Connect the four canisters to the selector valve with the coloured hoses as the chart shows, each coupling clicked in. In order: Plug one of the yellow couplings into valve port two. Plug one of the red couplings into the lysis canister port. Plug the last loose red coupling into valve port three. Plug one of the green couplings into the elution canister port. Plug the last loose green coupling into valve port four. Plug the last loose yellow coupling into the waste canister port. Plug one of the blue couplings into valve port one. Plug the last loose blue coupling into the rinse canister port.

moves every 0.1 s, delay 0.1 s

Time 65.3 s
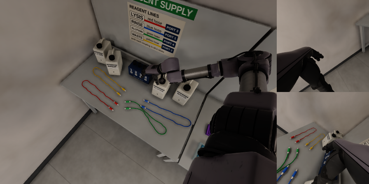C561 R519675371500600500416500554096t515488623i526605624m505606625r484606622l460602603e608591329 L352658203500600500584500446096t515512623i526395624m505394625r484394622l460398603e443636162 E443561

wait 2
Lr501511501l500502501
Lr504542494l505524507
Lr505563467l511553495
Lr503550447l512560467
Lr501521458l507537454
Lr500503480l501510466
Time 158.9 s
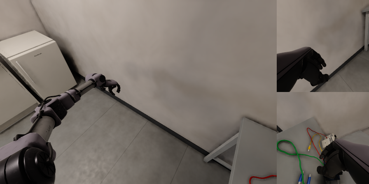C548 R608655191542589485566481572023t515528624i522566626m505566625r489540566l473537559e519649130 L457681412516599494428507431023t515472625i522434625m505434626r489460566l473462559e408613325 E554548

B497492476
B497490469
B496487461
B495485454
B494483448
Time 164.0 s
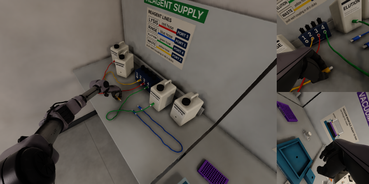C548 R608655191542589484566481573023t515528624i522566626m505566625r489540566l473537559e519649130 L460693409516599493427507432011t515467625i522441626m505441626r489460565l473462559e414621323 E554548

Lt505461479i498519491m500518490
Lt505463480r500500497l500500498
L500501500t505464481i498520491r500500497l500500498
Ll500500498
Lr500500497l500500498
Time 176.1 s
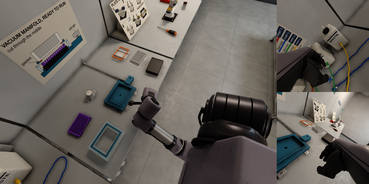C562 R506667329486599510522493597023t515528624i522566626m505566625r489540566l473537559e566650251 L388642183486597479592505461023t515472624i522434625m505434625r489460567l473462559e474648160 E435562

hold
hold
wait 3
B501501504
B503502510
B505503518
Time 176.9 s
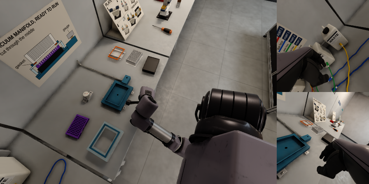C562 R505667329486599510521493598023t515528624i522566626m505566625r489540566l473537559e565650252 L389642182486597478593505462023t515472624i522434625m505434625r489460567l473462559e475648159 E434562

B506503524
B508504531
B510506538
B511507545
B512508550
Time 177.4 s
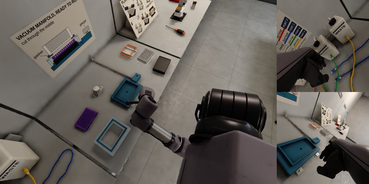C562 R504667329486599510521493598023t515528624i522566626m505566625r489540566l473537559e564650253 L389642182486597479592505462023t515472624i522434625m505434625r489460567l473462559e476648158 E434562

B514509555
B516510560
B517510565
B517511570
B518512575
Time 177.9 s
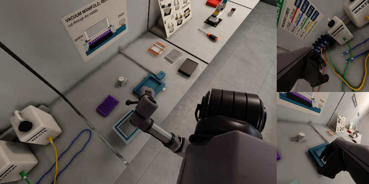C562 R504667329487599510521493598023t515528624i522566626m505566625r489540566l473537559e564650253 L389642182486597479592505462023t515472624i522434625m505434625r489460567l473462559e476648157 E434562

B519513577
B520513579
B520513579
B521513583
B520513581
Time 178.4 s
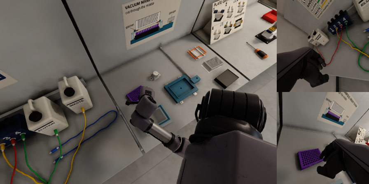C562 R504667329487599510521493598023t515528624i522566626m505566625r489540566l473537559e563650253 L389642182486597479592505462023t515472624i522434625m505434625r489460567l473462559e476648157 E434562

B520514582
B521514583
B520513580
B520513579
B519512576
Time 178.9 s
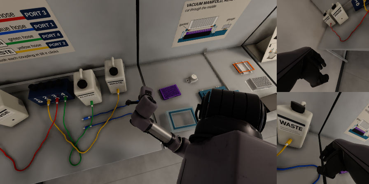C562 R504667329487599510521493598023t515528624i522566626m505566625r489540566l473537559e563650253 L389642182486597479592505462023t515472624i522434625m505434625r489460567l473462559e476648157 E434562

B518512574
R500500500 B517511570
B516510564
B516510561
B514509554
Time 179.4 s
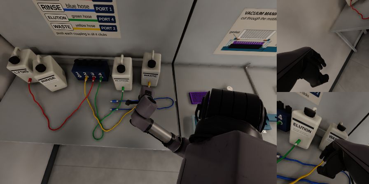C562 R504667329487599510521493598023t515528624i522566626m505566625r489540566l473537559e564650253 L389642182486597479592505462023t515472624i522434625m505434625r489460567l473462559e475648158 E434562

B513508550
B511506543
B509505537
B508505531
B506504525
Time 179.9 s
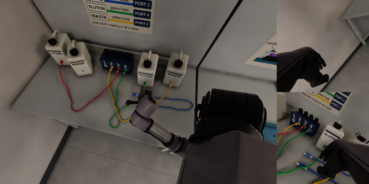C562 R504667329487599510521493598023t515528624i522566626m505566625r489540566l473537559e565650252 L389642182486597479592505462023t515472624i522434625m505434625r489460567l473462559e475648159 E434562

B505502517
B503501510
hold
hold
hold
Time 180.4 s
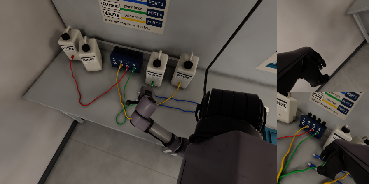C562 R504667329486599510521493598023t515528624i522566626m505566625r489540566l473537559e566650252 L389642182486597478592505462023t515472624i522434625m505434625r489460567l473462559e475648160 E434562

hold
hold
hold
R504502509
R509504520
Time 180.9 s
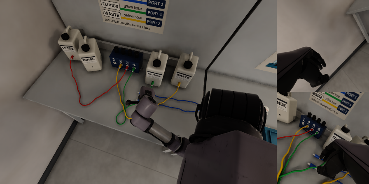C562 R505667330486599510521493598023t515528624i522566626m505566625r489540566l473537559e568650256 L389642181486597478593505462023t515472624i522434625m505434625r489460567l473462559e475648160 E434562

R513508530
R515512536
R511516532
R506518525
R501514513
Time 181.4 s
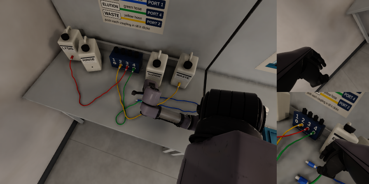C562 R511674347486599510521493598023t515528624i522566626m505566625r489540566l473537559e585645283 L389642182486597478593505462023t515472624i522434625m505434625r489460567l473462559e475648160 E434562

R499508504
R499504500
hold
hold
hold
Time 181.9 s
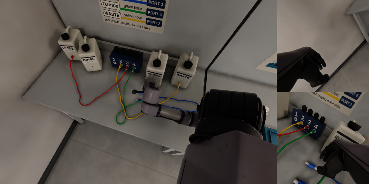C562 R511677348486599510521493598023t515528624i522566626m505566625r489540566l473537559e586645284 L389642182486597478593505462023t515472624i522434625m505434625r489460567l473462559e475648160 E434562

R495507501
R490513502
R491515502
R494516502
R497515501
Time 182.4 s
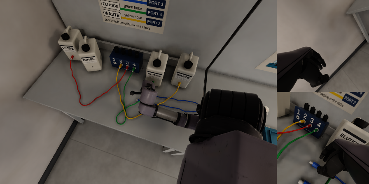C562 R507683349486599510521493598023t515528624i522566626m505566625r489540566l473537559e581647282 L389642182486597478593505462023t515472624i522434625m505434625r489460567l473462559e475648160 E434562

R499513500
R499510500
R500507500
R500504500
hold
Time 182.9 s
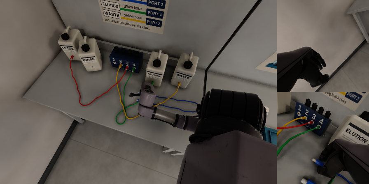C562 R507688349486599510521493598023t515528624i522566626m505566625r489540566l473537559e580648280 L389642182486597478593505462023t515472624i522434625m505434625r489460567l473462559e475648160 E434562

hold
Rt500501500i500497499m500499500
R500502500t500504500i499494499m500495500
Rt500504500
Rt500504500i500496500m500495500
Rt500504500i500497500m500495500
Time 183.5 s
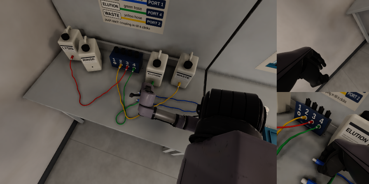C562 R507688349487599510521493598014t515532624i522560625m505561625r489540566l473537559e580648280 L389642182486597478593505462023t515472624i522434625m505434625r489460567l473462559e475648160 E434562

Rt500504500i500496500m500495500
Rt500501500i500500501m500499500
R500502499t502516495i499492498m500492497r500500498l500500499
R500502499500500501500t504531487i499485494m500485492r500500497l500500498
Rt505539480i498480491m500480489r500500497l500500497
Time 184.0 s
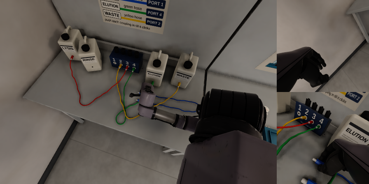C562 R507688349486599510521493598009t515534624i521559626m505558625r489540565l473537558e580648280 L389642182486597478593505462023t515472624i522434625m505434625r489460567l473462559e475648160 E434562

Rr500500497
Rr500500497l500500498
Ri498480491r500500497l500500498
Rr500500497l500500498
hold
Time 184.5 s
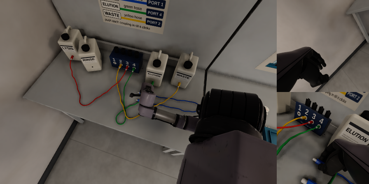C562 R507688349486598510521493598008t514535624i521558625m505558625r489540560l473538555e580648280 L389642182486597478593505462023t515472624i522434625m505434625r489460567l473462559e475648160 E434562

R499500499500501500500t506538480r500501497l500501498
R496491498499503500500
R491480497499507501500
R483475497498517505500m500480489r500501499l500501498
R476476496497527510500
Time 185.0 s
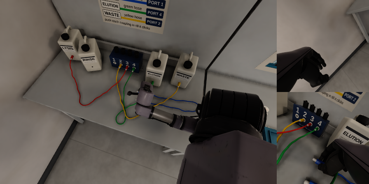C562 R503681348484598510534496594008t514535624i521558625m505558625r488541557l473539553e572651279 L389642182486597478593505462023t515472624i522434625m505434625r489460567l473462559e475648160 E434562

R471479496498530513500
R470483496500530514500
R468486498503531514500r500501499l500501499
R466488500504530514500
R462490504504529513500
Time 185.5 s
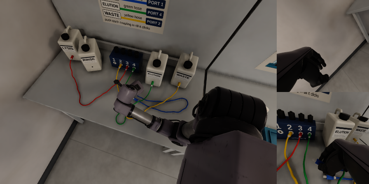C562 R485672347468591526579511561008t514535624i521558625m505558625r488543556l472540551e543653275 L389642182486597478593505462023t515472624i522434625m505434625r489460567l473462559e475648160 E434562

R459492509503528511500
R457494516501525509500
R457496522499521507500
R465498525499513505500
R474500524499504504500
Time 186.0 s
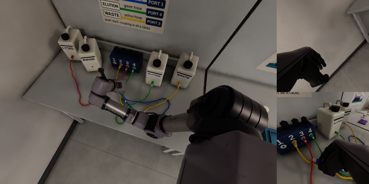C562 R463669357469586541594523523008t514535624i521558625m505558626r488543555l472540551e517646286 L389642182486597478592505462023t515472624i522434625m505434625r489460567l473462559e475648160 E434562

R485502516500500503500
R492501509
R497500503
hold
hold
